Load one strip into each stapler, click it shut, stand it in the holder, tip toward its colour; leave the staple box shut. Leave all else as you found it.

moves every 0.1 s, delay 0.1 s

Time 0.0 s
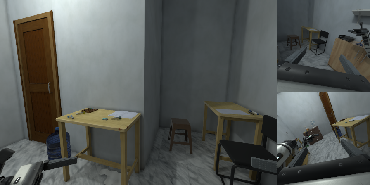C507 R558542300415507552552521583110e600593225 L457564324589507544544503410110e421606246 E532507

hold
R500497500 L500497500
R500491500e500491500 L500491500e500491500
R500483500e500482500 L500483500e500482500
R500477500e501477501 L500477500e499478501
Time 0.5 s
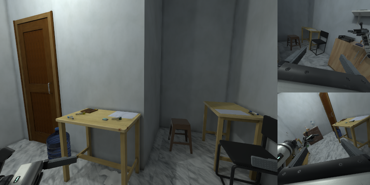C507 R558541300415507552552521583110e600594226 L457563324589507544544503410110e420608246 E532507

R500475500e502477502 L500475500e497478502
R500477500e501478501 L500477500e498479502
R500480500e500480500 L500480500e500480500
R500483500e499482499 L500483500e503481498
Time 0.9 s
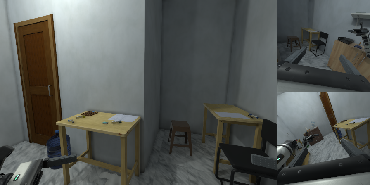C507 R558540300415507552553521583110e600593226 L457562324589507544544503410110e419607247 E532507

R500490500e497487497 L500490500e505484496
hold
hold
hold
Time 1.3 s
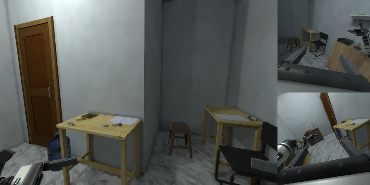C507 R558542300415507552552521583110e600593225 L457564324589507544544503410110e421606246 E532507

hold
hold
B500500501
B502500505
B504500511
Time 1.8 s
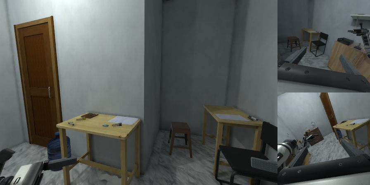C507 R558542300415507552552521583110e600593226 L457564324589507544544503410110e420606246 E532507

B507500517
B509500522
B511500528
B513501533
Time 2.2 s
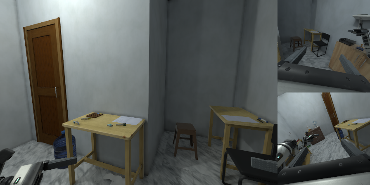C507 R558542300415507552552520583110e600593226 L457564324589507544544503410110e420606246 E532507

L499500500 B515501538
R499500501 B517501543
B519500548
B520501553
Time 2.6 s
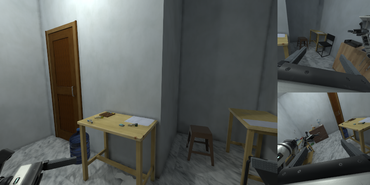C507 R558542300415507552552521583110e600593226 L457564324589507544544503410110e420606246 E532507

B522501557
B524501561
L500500500 B525502565
B526502569
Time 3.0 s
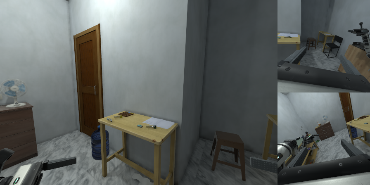C507 R558542300415507552552520583110e600593226 L457564324589507544544503410110e420606246 E532507

B528502572
B529502574
B530502577
B531502579
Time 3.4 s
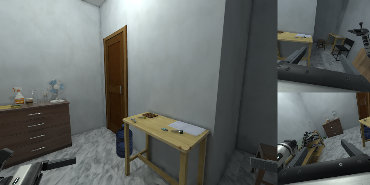C507 R558542300415507552552521583110e599593226 L457564324589507544544503410110e420606246 E532507

B531502581
L500500500 B532503582
B532503584
B533502584
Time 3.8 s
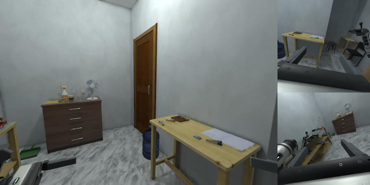C507 R558542300415507552552521583110e600593226 L457564324589507544544503410110e420606246 E532507

B533502584
B532503584
B532503584
B532502583
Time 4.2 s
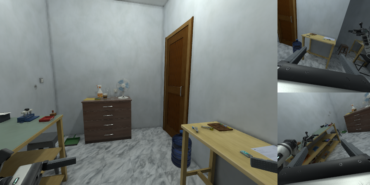C507 R558542300415507552552521583110e599593226 L457564324589507544544503410110e420606245 E532507

B532502582
B531502580
B530502578
B529502575
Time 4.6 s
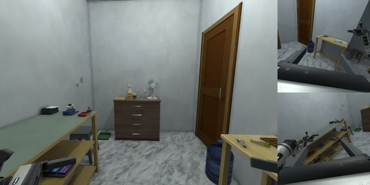C507 R558542300415507552552521583110e600593226 L457564324589507544544503410110e420606246 E532507

B528502573
B527502570
B526502566
B524502562
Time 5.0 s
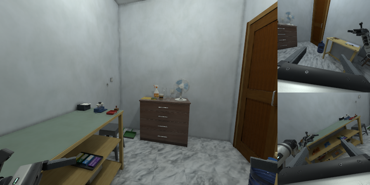C507 R558542300415507552552521583110e600593226 L457564324589507544544503410110e420606246 E532507

B523501559
B521501555
B519501550
B517501545
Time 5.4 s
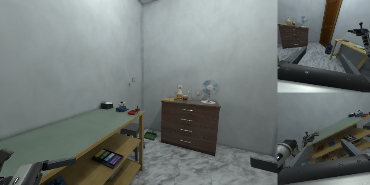C507 R558542300415507552552521583110e599593226 L457564324589507544544503410110e420606246 E532507

L501500500 B516500540
B514500535
B512500529
B509500524
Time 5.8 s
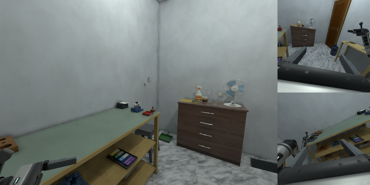C507 R558542300415507552552521583110e599593226 L457564324589507544544503410110e420606246 E532507

B507500519
R501500499 B505500513
L500500501 B503500507
B502500501
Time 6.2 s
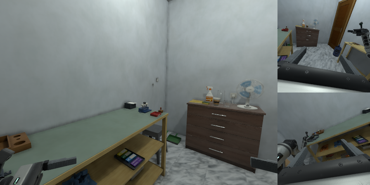C507 R558542300415507552552521583110e600593226 L457564324589507544544503410110e421606246 E532507

B504500495
B508500489
L501500500 B513500483
B519500476
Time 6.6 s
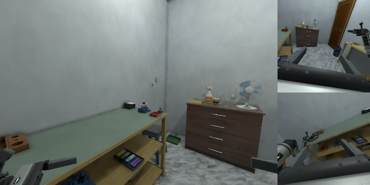C507 R558542300415507552553520583110e600593226 L457564324589507544544503410110e420606246 E532507

R501500500 B524499469
L501500501 B529499463
B533499458
B537499453
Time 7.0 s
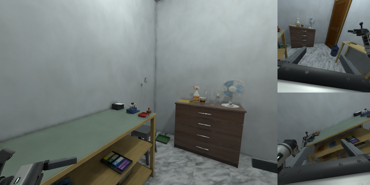C507 R558542300415507552553520583110e600593226 L457564324589507544544503410110e420606246 E532507

B541498447
B545497442
R501500500 L501500500 B548497437
B551497433
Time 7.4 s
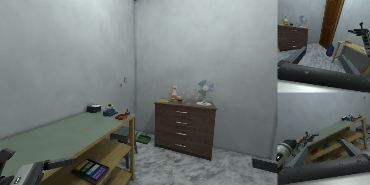C507 R558542300415507552553520583110e600593225 L458564324589507544544503410110e421606246 E532507

B554497430
B557496427
B559495423
L501500500 B561495421
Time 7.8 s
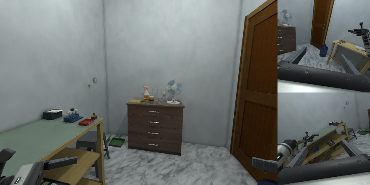C507 R558542300415507552553520583110e600593225 L458564324589507544544503410110e421606246 E532507

B562496419
B563496418
B564495417
B564495417
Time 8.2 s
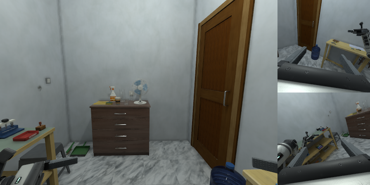C507 R558542300415507552553520583110e600593225 L458564324589507544544503410110e421606246 E532507

B564495417
B563495417
B562495419
B561495421
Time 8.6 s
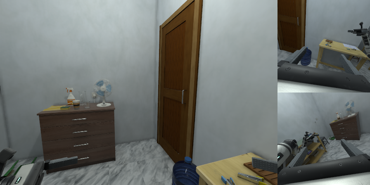C507 R558542300415507552553521583110e600593225 L458564324589507544544503410110e421606246 E532507

B560496423
B558496425
B555496428
B552497432
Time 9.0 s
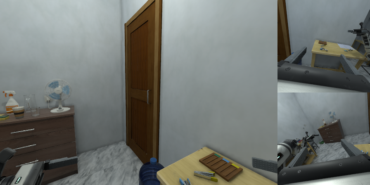C507 R558542300415507552553521583110e600593225 L458564324589507544544503410110e421606246 E532507

B548498437
L499500500 B545498441
B542498446
B538498451
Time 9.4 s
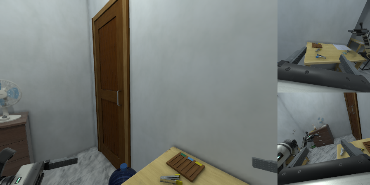C507 R558542300415507552553521583110e600593225 L458564324589507544544503410110e421606246 E532507

B534498456
B529499462
B525499468
L499500499 B520500474
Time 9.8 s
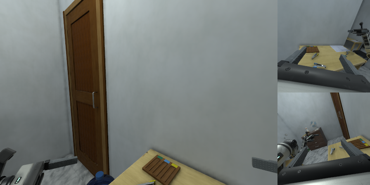C507 R558542300415507552552521583110e600593225 L458564324589507544544503410110e420606246 E532507

R499500500 L499500499 B515500480
B510500487
B505500494
hold
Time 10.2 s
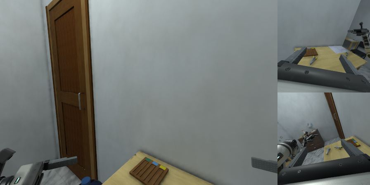C507 R558542300415507552552521583110e600593225 L457564324589507544544503410110e420606246 E532507

hold
E499503
E494520
E484551
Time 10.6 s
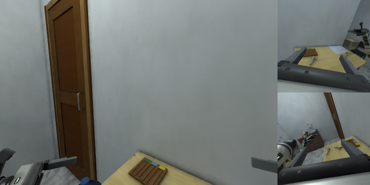C507 R558542300415507552552521583110e600593226 L457564324589507544544503410110e420606246 E532508

E473585
E465611
E461623
E463617
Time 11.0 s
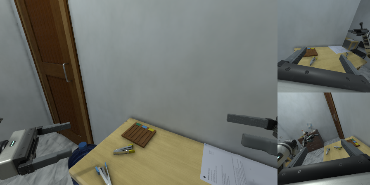C524 R551536306410507544544521587110e600587236 L449558320585507553553503415110e419600239 E526525

E470594
E481559
hold
hold
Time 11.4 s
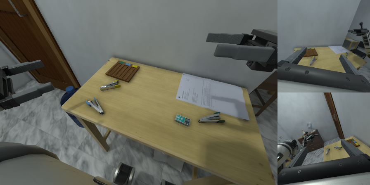C550 R540528317405507531532521593110e598580254 L437550316577507564564503423110e419593232 E518550

hold
hold
hold
hold
R511521497498503492460 L521506511499505504460
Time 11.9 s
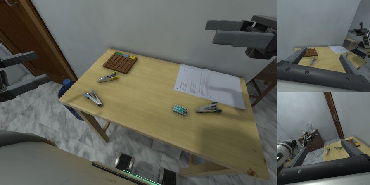C552 R539527318405507530531521593110e598579255 L436549316576507565565503424110e419592231 E518552

R522543493497506484460 L542512522499510508460
R526551492496506481460 L550514525499511510460
R525550491495506481460 L549515525499511510469
R526549491496506481469e514499469 L548515524498511510500
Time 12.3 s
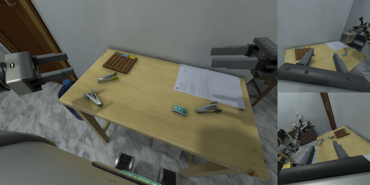C552 R548545315412530536542517589046e604579246 L453554325583517554553509416049e414592239 E518552

R527549492496506481500e511498470 L548515523498511511500
R527549492496506481500e511496470 L548516520498512511500
R527549491495506481500e510495471 L548516515498512511500
R527549491495507481500e508495472 L547516509499512511500
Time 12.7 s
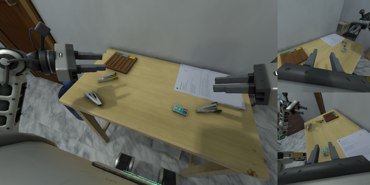C552 R560567311428555542554508584030e610578232 L474561335587532537535513407042e406589258 E518552

R526545491496506482500e506495475 L547517504499513512500
R516527494498503489500 L547518499498514513500e511492548
R505508498499501496500 L547519494498514513500e520495545
L547519488498515513500e526496541
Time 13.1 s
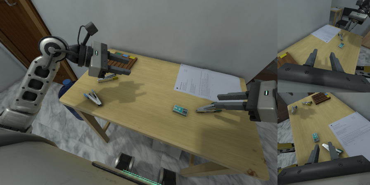C552 R568582308444570543560500580030e612576221 L495569336585549519513515402042e407584279 E518552

L546519483498516513500e532497538
L546520478498516514500e538498535
L546520475498516514500e543497531
L546520473498516514500e547496528
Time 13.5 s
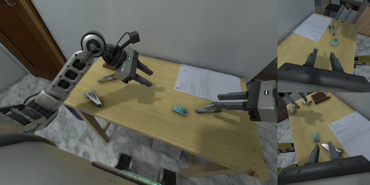C552 R568582308444571543561500580030e612576222 L515578328575566498486512402042e421583296 E518552

L545520473498516514500e550494524
L544519474498516514500e553492520
L541517476498515513500e551490515
L525511485499510508500e532493508
